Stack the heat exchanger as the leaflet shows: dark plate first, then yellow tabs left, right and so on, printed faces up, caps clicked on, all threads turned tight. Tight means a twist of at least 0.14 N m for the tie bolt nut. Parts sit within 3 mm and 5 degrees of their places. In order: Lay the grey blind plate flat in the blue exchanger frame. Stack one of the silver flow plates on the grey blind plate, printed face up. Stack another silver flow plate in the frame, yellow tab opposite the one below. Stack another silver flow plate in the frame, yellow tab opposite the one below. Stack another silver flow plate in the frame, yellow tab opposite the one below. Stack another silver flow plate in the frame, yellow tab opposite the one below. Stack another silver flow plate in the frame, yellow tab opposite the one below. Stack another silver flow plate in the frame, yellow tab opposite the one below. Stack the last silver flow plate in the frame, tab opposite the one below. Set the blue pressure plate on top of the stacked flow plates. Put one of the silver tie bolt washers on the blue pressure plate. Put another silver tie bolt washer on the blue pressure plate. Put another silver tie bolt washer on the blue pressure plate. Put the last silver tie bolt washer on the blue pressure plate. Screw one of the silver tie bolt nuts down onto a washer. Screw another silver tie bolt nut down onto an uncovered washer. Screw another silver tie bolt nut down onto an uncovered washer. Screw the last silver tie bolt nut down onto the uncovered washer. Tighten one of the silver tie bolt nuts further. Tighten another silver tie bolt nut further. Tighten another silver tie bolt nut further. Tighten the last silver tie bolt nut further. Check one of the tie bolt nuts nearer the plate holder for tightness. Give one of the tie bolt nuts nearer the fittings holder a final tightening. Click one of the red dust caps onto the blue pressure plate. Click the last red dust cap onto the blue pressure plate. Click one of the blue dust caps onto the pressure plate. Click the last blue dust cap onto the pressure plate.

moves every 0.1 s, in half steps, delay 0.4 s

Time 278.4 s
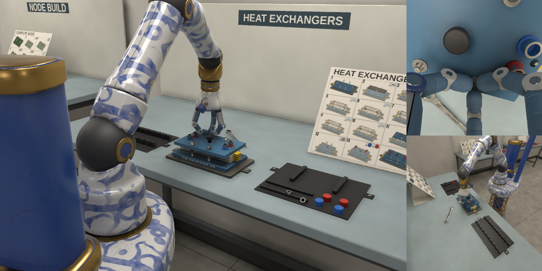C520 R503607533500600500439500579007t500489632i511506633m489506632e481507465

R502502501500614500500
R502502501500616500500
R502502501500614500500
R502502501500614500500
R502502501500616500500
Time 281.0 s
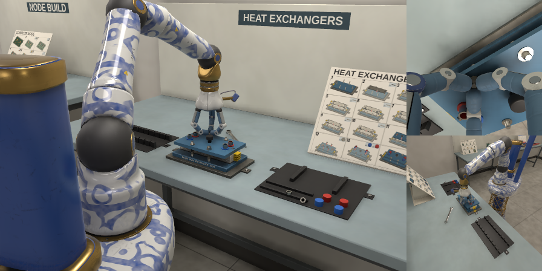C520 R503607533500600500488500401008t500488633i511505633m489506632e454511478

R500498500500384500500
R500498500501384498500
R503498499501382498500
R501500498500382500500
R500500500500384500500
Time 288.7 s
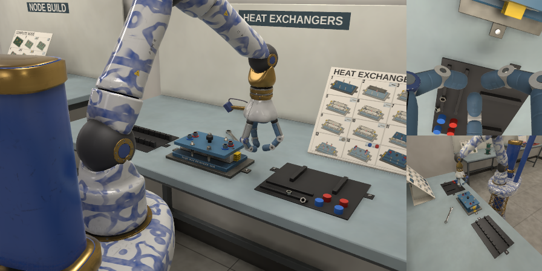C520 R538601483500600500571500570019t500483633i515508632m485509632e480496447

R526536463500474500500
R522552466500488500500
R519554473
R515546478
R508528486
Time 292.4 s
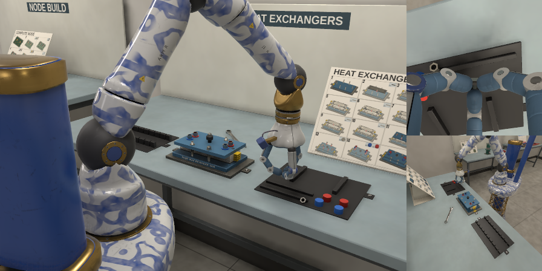C520 R548608464501600500476500597008t500489632i511506632m490506632e490497438

R404500585499390502500
R402500584502390501500
R400500585502388501500
R403500582502392501500
R408500580502396501500
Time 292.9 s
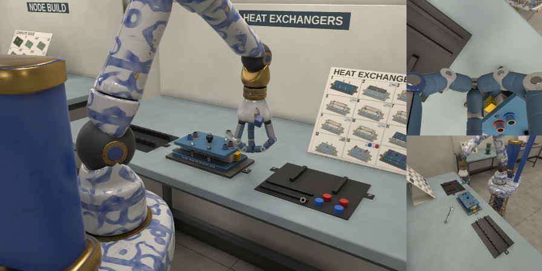C520 R528600481501600499409501541008t500489632i511506632m490506632e480492436

R416500572502404501500
R426500563501418503500
R442506548501432503500i496496497m504496497
R458518535502444501500
R473522524502456501500
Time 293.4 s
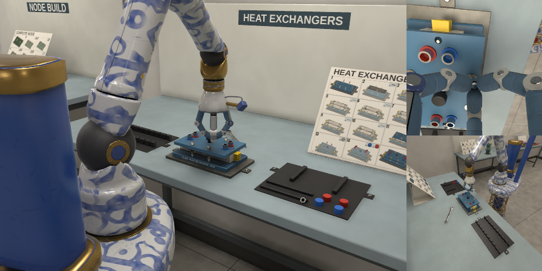C520 R503600503501600500417501444008t500489632i511506632m490506632e476492441

R484518513502472501500
R491510505500484500500
R497504503500492500500
hold
hold
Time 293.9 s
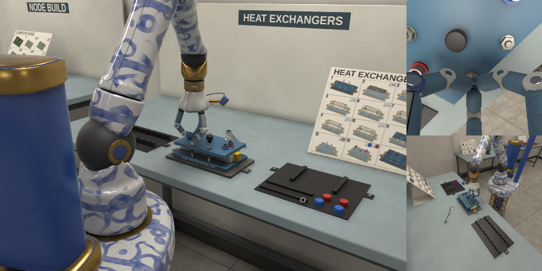C520 R491603514500600500456500410008t500489632i511506632m490506632e479496448

R501500498
hold
R500500500
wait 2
R498506499
R496512499
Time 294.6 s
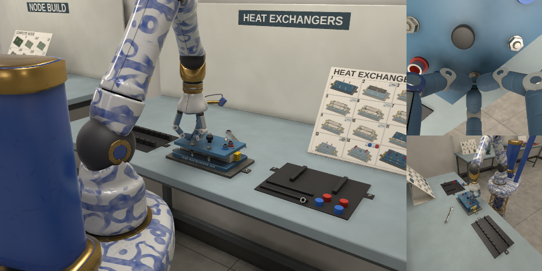C520 R490604515500600500463500407008t500489632i511506632m490505632e480496449

R496514499
R498512499
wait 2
R502504501500522500500
R502504501500548500500
R500504500500578500500
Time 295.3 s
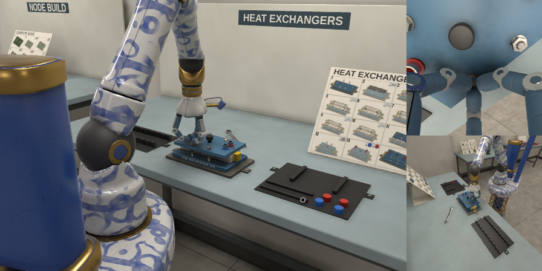C520 R490607514500600500463500407008t500488632i511506632m490505632e480497450

R500504500499604502500
R500504500497616501500
R500504500497618501500
R500504500498618499500
R500504500498620499500
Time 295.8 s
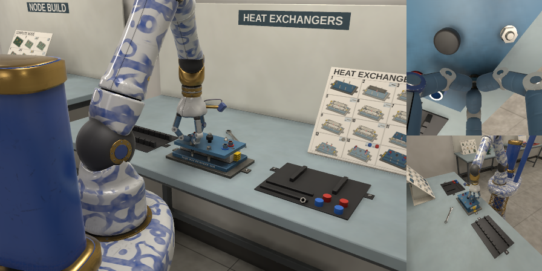C520 R490607514500600501435500424008t500488632i511505632m490505632e478496450

R500504500500620500500
R500504500500620500500
R500504500499618502500
R500504500499616502500
R500504500499618502500
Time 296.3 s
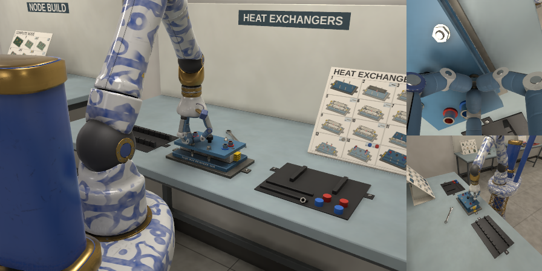C520 R490607514500600500402500521008t500488632i511505632m490505632e472496453

R500504500498620499500
R500504500498618499500
R500504500500618500500
R500504500500620500500t500504497i497496498m504497498
R500502500500618500500
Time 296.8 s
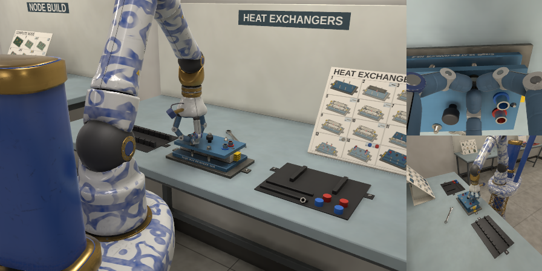C520 R490607514500600500473500596008t500488632i511505632m490505632e466495455

R500502500500618500500
R500502500500618500500
R500502500500620500500
R500502500502618501500
R499502502502618501500
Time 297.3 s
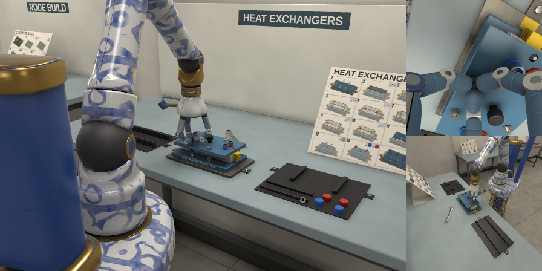C520 R489607514500600500573500569008t500488632i511505632m490505632e461496457

R499502502500618500500
R499502502500620500500
R499502502500618500500
R501502503500620500500
R501502503500618500500
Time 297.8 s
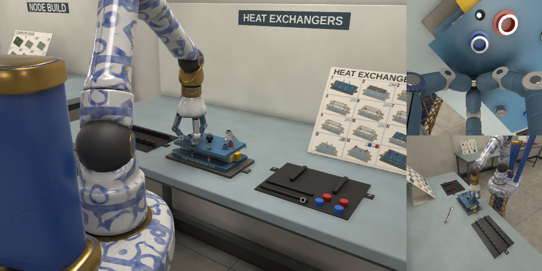C520 R489607514500600500595500468008t500488632i511505632m490505632e455496459

R502502501500618500500
R502502501500610500500
R501502503501572498500e473512513
hold
hold
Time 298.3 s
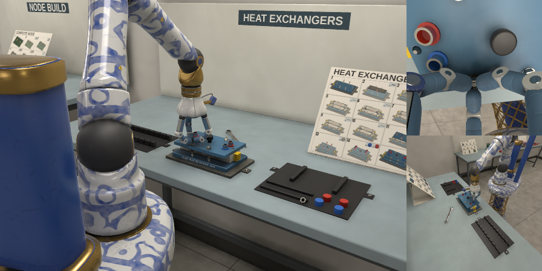C520 R489607514500600500515500401008t500488632i511505632m490505632e448498463

hold
R502500501
hold
hold
hold
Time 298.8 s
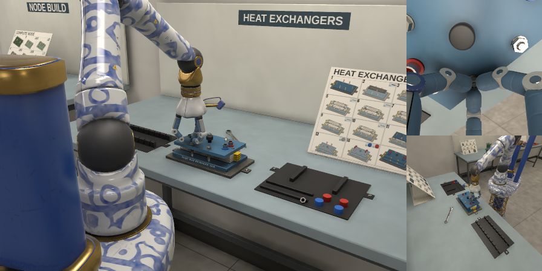C520 R489607514500600500463500407008t500488632i511505632m489505632e443500465

R500500500
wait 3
R502500501500498500500i498498498m502498498
R502500501500490500500t500501499i499499499m501499499
R502500501500468500500t500499500i501500500m499500500
R502500501500442500500t500498500i502501500m499501500
R500500500500414500500t500497500m498501500
R500498500499396502500i502501500
R500498500500388500500m499501500
R500498500500386500500i501501500m499501500
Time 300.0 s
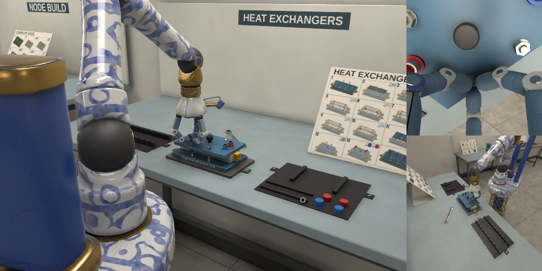C520 R489607514500600500469500405008t500488632i511505632m489505632e444500464

R500498500500384500500i500502500
R500498500500384500500
R500500500500384500500m500501500
R500500500500384500500
R500500500500386500500
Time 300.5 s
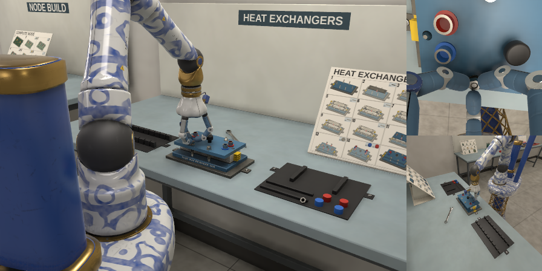C520 R489607515500600500562500421013t500485632i513506632m487507632e451497461

R500498500500386500500
R500498500500386500500
R501500498500386500500
R501500498498384499500
R500500500500384500500
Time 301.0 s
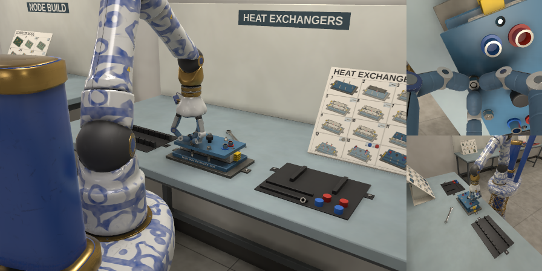C520 R489607515500600500599500517014t500485632i513507632m487508632e458496458

R499500502500386500500
R500500500500386500500
R500500500500384500500
R500500500500384500500
R500500500500384500500
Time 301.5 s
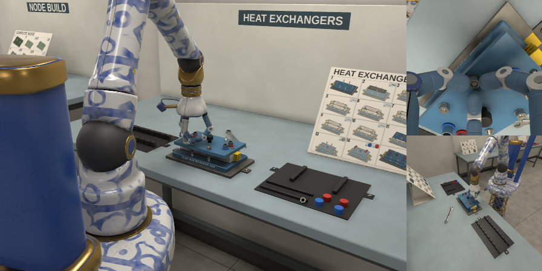C520 R490607514500600500532500595014t500485632i513507632m487508632e463495456

R500500500500384500500
R500500500500386500500
R500500500500386500500
R500500500502384501500e514500493
R501500498502384501500
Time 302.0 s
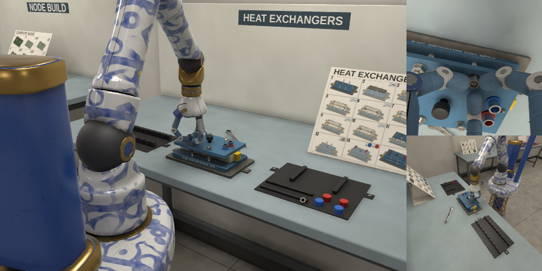C520 R490607515500600500432500573014t500485632i513507632m487508632e469495454

R501500498501384498500
R500500500501384498500
R500502500502386501500
R500502500502392501500
R500502500502432501500
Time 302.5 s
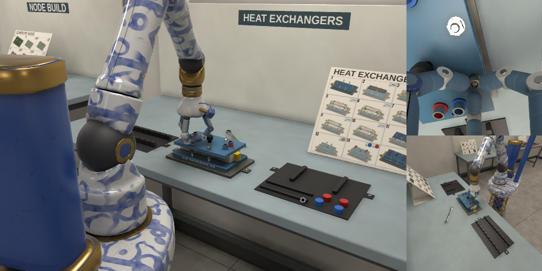C520 R490607515500600500403500476014t500485632i513507632m487508632e474496452

R500500500500476500500
hold
hold
R500500500500502500500t500502500i498499500m502499500
R500500500500504500500t500504500i496498500m504498500
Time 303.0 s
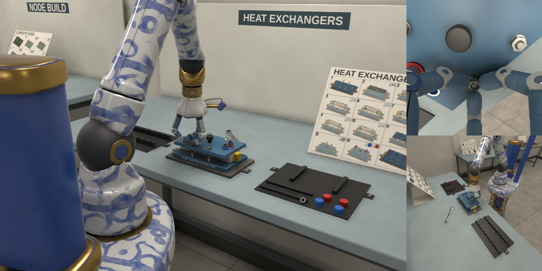C520 R490607514500600500462500408014t500485632i513507632m487508632e479497450

R500500500500510500500
R500500500500516500500t500504501i496498500m504497500
R500500500500536500500t500500499i499499499m501499499
R500500500500558500500t500502498i496498496m504497496
R500502500500584500500i495498496
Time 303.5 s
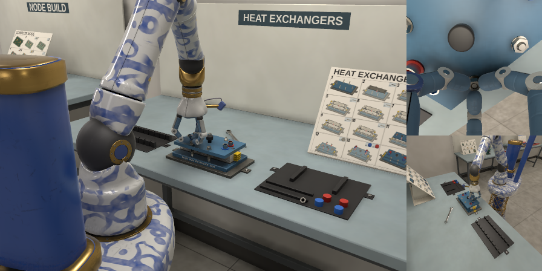C520 R490607514500600500462500408011t500487632i512507632m488507632e479497450

R500502500500604500500
R500500500497614501500i495497497m505497497
R500500500497614501500t500503498i494497496m506497496
R499500502498614499500t500504498i494496496m507497496
R500500500500614500500t500504497i493496495m507496495
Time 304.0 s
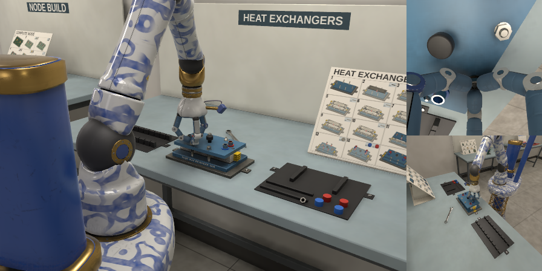C520 R490607514500600500426500432008t500488632i511506632m489506632e477496451

R500500500500616500500t500505497i493495495m508496495
R500502500500614500500
R500502500500614500500
R500502500499614502500
R502502501499614502500
